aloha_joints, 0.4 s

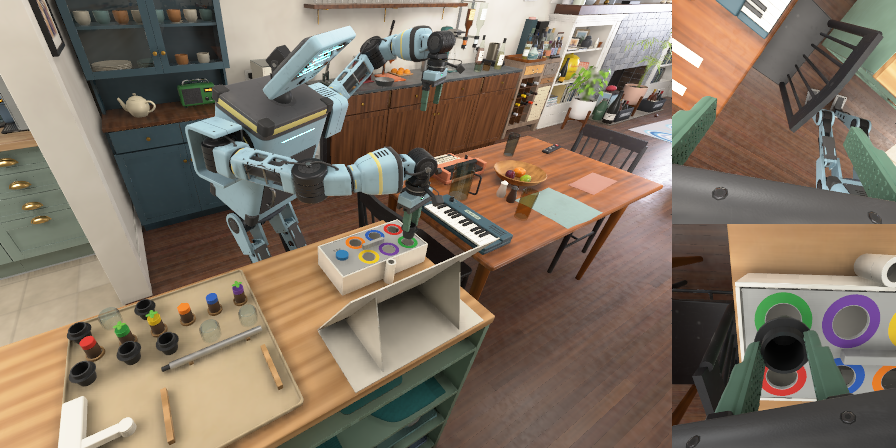R joints 108 -2 -80 50 83 -97 60, 592 4 146, 0 0 -100, -17 -99 0, 35. L joints 3 129 31 87 127 -100 16, 425 439 389, 0 0 -100, 0 -100 0, 110. Torso joints 463. Base. Camera 899 -830 756, -47 66 -58, 81 59 1
[0.048, 2.250, 0.537, 1.513, 2.220, -1.743, 0.285, 1.00, 1.887, -0.027, -1.398, 0.868, 1.441, -1.688, 1.054, 0.32, 0.463, 0.000, 0.000, 0.000]

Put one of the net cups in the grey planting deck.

[0.050, 2.249, 0.537, 1.514, 2.220, -1.744, 0.285, 1.00, 1.850, -0.025, -1.450, 0.859, 1.446, -1.624, 1.046, 0.00, 0.463, 0.000, 0.000, 0.000]
